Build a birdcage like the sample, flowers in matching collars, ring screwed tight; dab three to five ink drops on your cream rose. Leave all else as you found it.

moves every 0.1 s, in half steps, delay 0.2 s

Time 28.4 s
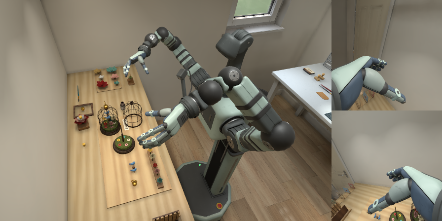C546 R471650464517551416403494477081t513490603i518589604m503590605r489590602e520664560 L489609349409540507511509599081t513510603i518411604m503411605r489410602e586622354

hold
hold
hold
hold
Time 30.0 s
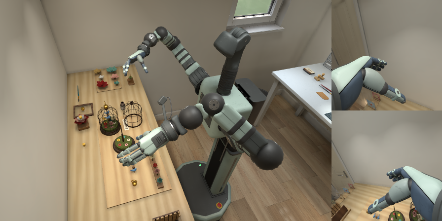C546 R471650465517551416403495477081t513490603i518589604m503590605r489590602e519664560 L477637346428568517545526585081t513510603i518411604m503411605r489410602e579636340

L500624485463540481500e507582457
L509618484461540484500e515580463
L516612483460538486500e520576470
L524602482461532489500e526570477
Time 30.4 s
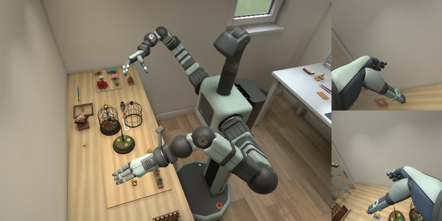C546 R471650464517551416403495477081t513490603i518589604m503590605r489590602e519664560 L474665342447583515573536558081t513510603i518411604m503411605r489410602e579653329

L528592482465528490500e530562483
L532582484466526493500e536554488
L531570486469522495500e536542493
L530556487474518495500e530532496
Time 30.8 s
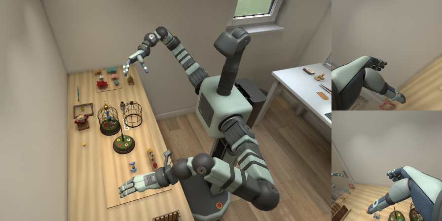C546 R471650464517551416403495477081t513490603i518589604m503590605r489590602e519664560 L478688338457590502587541527081t513510603i518411604m503411605r489410602e585668324

L525542489478514496500e525524498
L519530491482510496500e518518499
L513518495488506497500
L507508499
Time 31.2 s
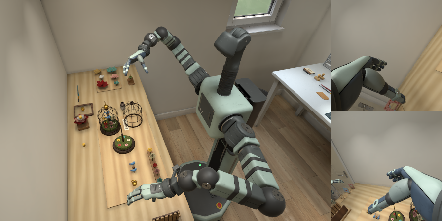C546 R471650464517551416403495477081t513490603i518589604m503590605r489590602e519664560 L484701334460591489591541506081t513510603i518411604m503411605r489410602e593676323

L504502502
hold
hold
hold
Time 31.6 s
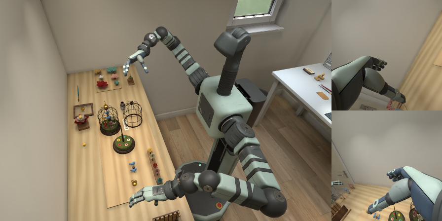C546 R471650464517551416403495477081t513490603i518589604m503590605r489590602e519664560 L486704334461591485592540501081t513510603i518411604m503411605r489410602e594678323

hold
hold
L504496502
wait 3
R502500501
R495506502502500505500
R482518505508500512500
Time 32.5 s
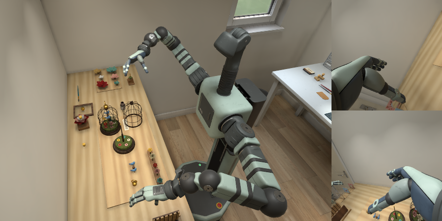C546 R471650464517551416403495477081t513490603i518589604m503590605r489590602e519664560 L486704334461591485592540501081t513510603i518411604m503411605r489410602e594677323

R469534510512502521500
R458548516518504528500 L502498501
R449560521524504533500
R441572528531504538500e491524500
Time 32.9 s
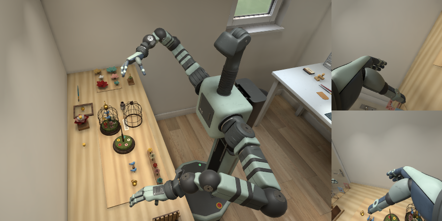C546 R467654465512557418404487477081t513490603i518589604m503590605r489590602e519665560 L486704334461591485592540501081t513510603i518411604m503411605r489410602e594677323

R438584533537504539500
R440592541543504540500
R445594547549502538500
R454594552552502535500
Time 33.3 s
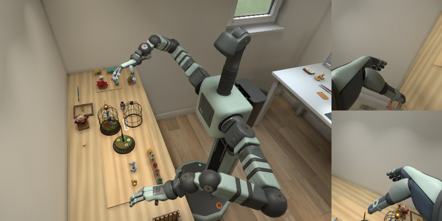C546 R453670471492574433409467474081t513490603i518589604m503590605r489590602e518669561 L486704334461591485592540501081t513510603i518411604m503411605r489410602e594677323

R461588551552502530500e498524504
R470580550548500524500
R479568545542500519500
R485550537535500514500
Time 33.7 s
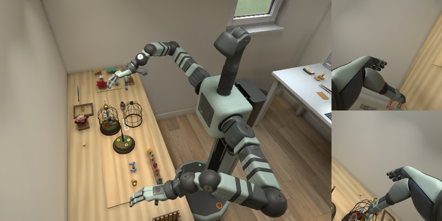C546 R441691483470588464419456461081t513490603i518589604m503590605r489590602e519674562 L486704334461591485592540501081t513510603i518411604m503411605r489410602e594677323

R492534527524500509500
R498518514514498504500
hold
R502500501502500501500
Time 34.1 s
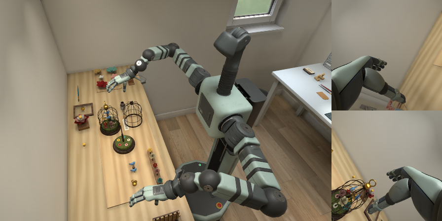C546 R437703491460591488423459450081t513490603i518589604m503590605r489590602e519677562 L486704334461591485592540501081t513510603i518411604m503411605r489410602e594677323

hold
hold
hold
hold
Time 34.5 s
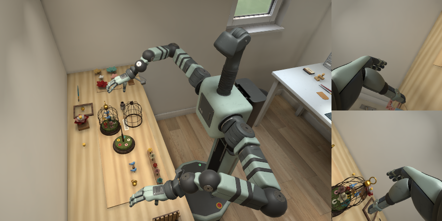C546 R437704492459591490424460449081t513490603i518589604m503590605r489590602e519677562 L486704334461591485592540501081t513510603i518411604m503411605r489410602e594677323

R504496500
hold
R504498500
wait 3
E488500
E464501
E440502
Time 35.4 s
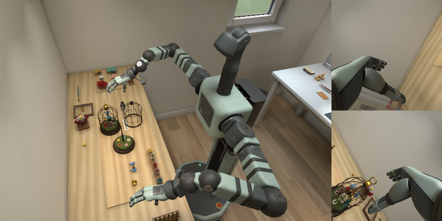C546 R437704492459591490424460449081t513490603i518589604m503590605r489590602e519677563 L486704334461591485592540501081t513510603i518411604m503411605r489410602e594677323

E432502
E446501
hold
hold
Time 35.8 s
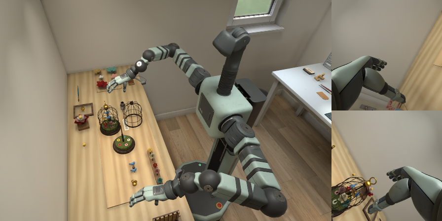C546 R437704492459591490424460449081t513490603i518589604m503590605r489590602e519677563 L486704334461591485592540501081t513510603i518411604m503411605r489410602e594677323

hold
hold
hold
hold
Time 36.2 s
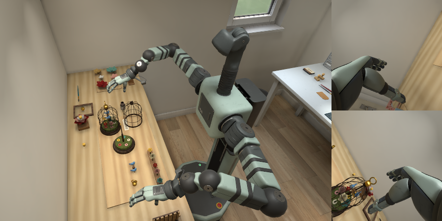C546 R437704492459591490424460449081t513490603i518589604m503590605r489590602e519677563 L486704334461591485592540501081t513510603i518411604m503411605r489410602e594677323

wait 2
Li501500500r500511501
Lm501500500r500539494
Li502500500m502500500r501551474
Lr502539459
Lr502518462
Lr501504479
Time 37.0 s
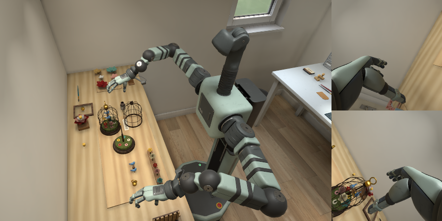C546 R437704492459591490424460449081t513490603i518589604m503590605r489590602e519677563 L486704334461591485592540501081t513510603i519411604m504411605r490449594e594677323

hold
Lr500500497
hold
Ri501500500r500489501
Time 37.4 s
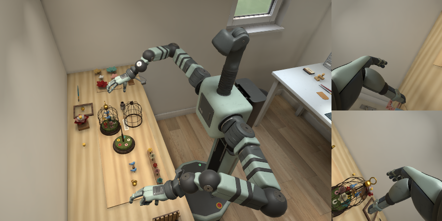C546 R437704492459591490424460449081t513490603i518589604m503590605r489590602e519677563 L486704334461591485592540501081t513511603i520411604m505411605r492466557e594677323

Rm501500500r500467495
Ri502500500m502500500r501449473
Rr502458459
Rr502480461
hold
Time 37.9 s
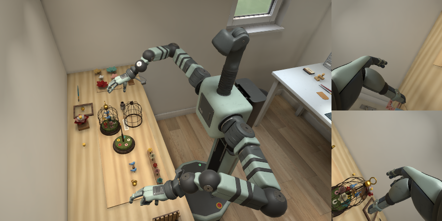C546 R437704492459591490424460449081t513490603i519589604m504590605r490554595e519677563 L486704334461591485592540501081t513511603i520411604m505411605r492466556e594677323

hold
L505506511498502502500t500499500i500503501m500501500
L507514525498504502500t500496501i500507501m500504500
L510528546498504502500t500493501i500510501m500507500
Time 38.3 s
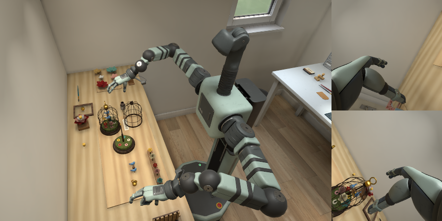C546 R437704492459591490424460449081t513489603i520589604m505590605r492534556e519677563 L486704334461591485592540501081t513511603i520411604m505411605r492466556e594677323

L514542564498506502500t500491501i500510500m500510500
L515550574498508502500t500490500i500510500m500511500
L516552579498508502500t500489500i500510500m500511500
L516554581498508500500t500489500i500510500m500511500
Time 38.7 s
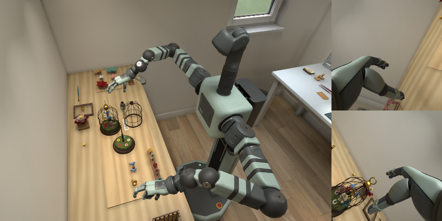C546 R437704492459591490424460449081t513489603i520589604m505590605r492534556e519677563 L488710343459590485591541497071t513503604i520422606m505418605r492466556e595679323

L514554582500508496500t500489500i500509500m500511500
L514554580503508492500t500495500i500504500m500505500
L514554580503508488500t500496500i500503500m500505500
L514554580506508487500t500497500
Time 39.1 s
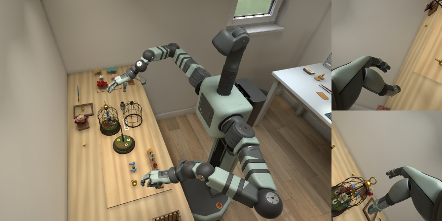C546 R437704492459591490424460449081t513489603i520589604m505590605r492534556e519677563 L491722360459590486591540492045t513490605i520434606m505432605r492466556e590680323

L512552580506510487500t500496500m500503500e423506507
L514552578506510483500t500494499i500504499m500503499
L514554578506508481500t500499500i500501500m500501500
L512554580505508476500
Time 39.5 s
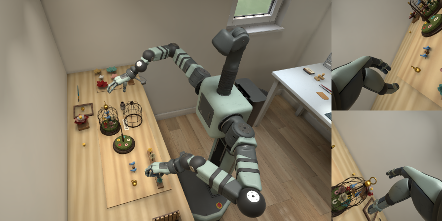C546 R437704492459591490424460449081t513489603i520589604m505590605r492534556e519677562 L493734378467594492594532487036t513486605i520437606m505437605r492466556e575679324

L510552580505508472500t500501500i500498500
L511548576503508472500i500499500
L512546568503508474500e415504554
L508534549504506480500e445508540
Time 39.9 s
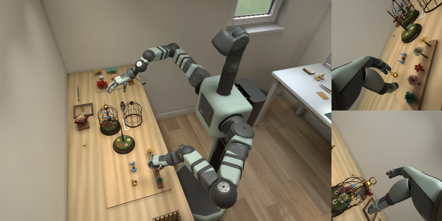C546 R437704492459591490424460449081t513489603i520589604m505590605r492534556e519677563 L496746395484599497597516482034t513484604i520438605m505438605r492466556e552678331

L506520531504502486500e467508526
L504508513
hold
hold
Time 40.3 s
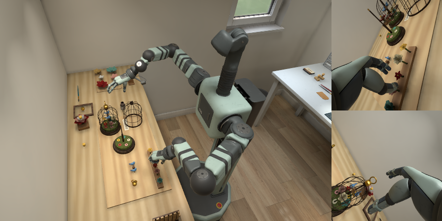C546 R437704492459591490424460449081t513489603i520589604m505590605r492534556e519677562 L498754407499600500598501478034t513484604i520437605m505438605r492466556e539678341

hold
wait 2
L504498499
L504498497
hold
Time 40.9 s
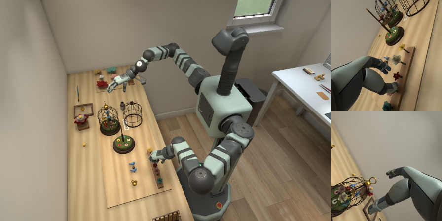C546 R437704492459591490424460449081t513489603i520589604m505590605r492534556e519677563 L498755407500600500598500478034t513484604i520437605m505438605r492466556e538679341

hold
hold
L492512501
L482524502
L484534500500500498500
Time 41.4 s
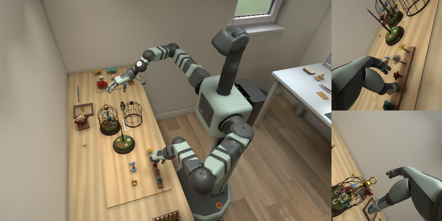C546 R437704492459591490424460449081t513489603i520589604m505590605r492534556e519677563 L498754407500600500598500478034t513484604i520437605m505438605r492466556e539679341

L492538501
L498536502
L502532500
L502528500
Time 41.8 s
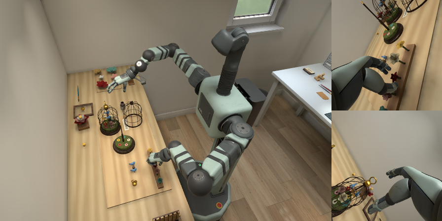C546 R437704492459591490424460449081t513489603i520589604m505590605r492534556e519677563 L495761407501600500598499478034t513484604i520437605m505438605r492466556e538684342

L502522500
L502514500
L502510500
hold
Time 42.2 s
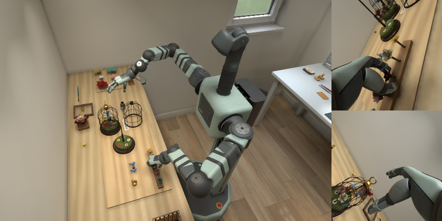C546 R437704492459591490424460449081t513489603i520589604m505590605r492534556e519677563 L494768408500600500598500478034t513484604i520437605m505438605r492466556e538688342

hold
hold
Lt500497500i500504500m500504500
Lt500496500i500505500m500505500
Lt500496500i500505500m500505500
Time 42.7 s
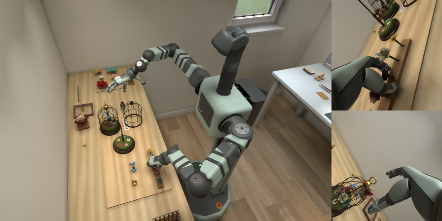C546 R437704492459591490424460449081t513489603i520589604m505590605r492534556e519677563 L494769408500600500598500478034t513484604i520437605m505438605r492466556e538689342

Lt500496500i500505500m500505500
Li500505500m500505500
Lt500497500i500505500m500505500
Lt500497500i500506500m500505500
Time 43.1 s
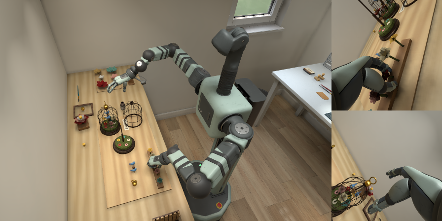C546 R437704492459591490424460449081t513489603i520589604m505590605r492534556e519677563 L494769408500600500598500478024t513480604i520443605m505444605r492466556e538689342

Lt500496500i500506500m500505500
Li500505500m500505500
Lt500496500
Lt499496500
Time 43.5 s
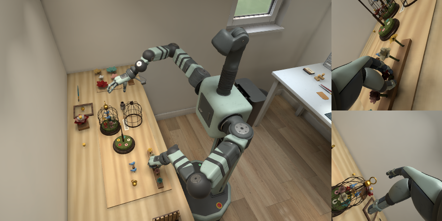C546 R437704492459591490424460449081t513489603i520589604m505590605r492534556e519677563 L494769408500600500598500478014t513476604i520450606m505450605r492466556e538689342

Lt499496500
Lt500496500
Lt500499500i500501500
Li500502500m500501500r500500499
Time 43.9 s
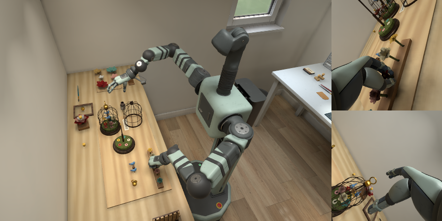C546 R437704492459591490424460449081t513489603i520589604m505590605r492534556e519677563 L494769408500600500598500478006t512472604i520453606m505453605r492466556e538689342

Lm500502500
Li500502499
hold
Lm500501499r500500499
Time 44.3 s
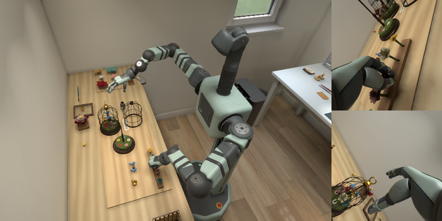C546 R437704492459591490424460449081t513489603i520589604m505590605r492534556e519677563 L494769408500600500598500478005t512471604i520454606m505454606r492466555e538689342

L502498498
L502494498
L502488500t501499500
L502484500t500499500i500501500e500496500
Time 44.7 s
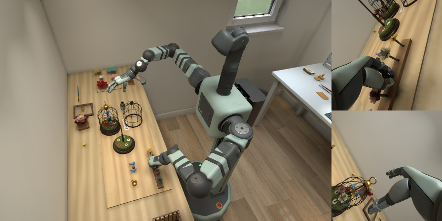C546 R437704492459591490424460449081t513489603i520589604m505590605r492534556e519677563 L494769408500600500598500478004t512471604i520455605m505455605r492466554e538689342

L502478500
L502470498
L502466498m500501500
L502470500i500499500m500499500
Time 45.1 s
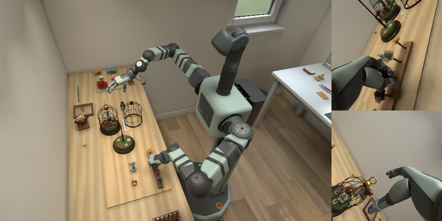C546 R437704492459591490424460449081t513489603i520589604m505590605r492534556e519677563 L494765408500600500598500478003t513471605i520455605m505455605r492466554e538688342

L502478500t500499500
hold
hold
hold
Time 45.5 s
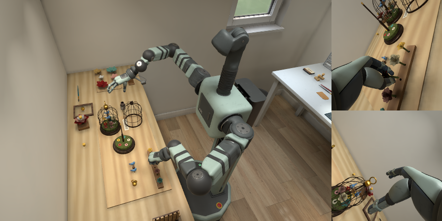C546 R437704492459591490424460449081t513489603i520589604m505590605r492534556e519677563 L494760408500600500598500478003t513470605i520455605m505454605r492466554e537683342

L492496503
L477492509
L453484518
L434480526500502500500e468492534
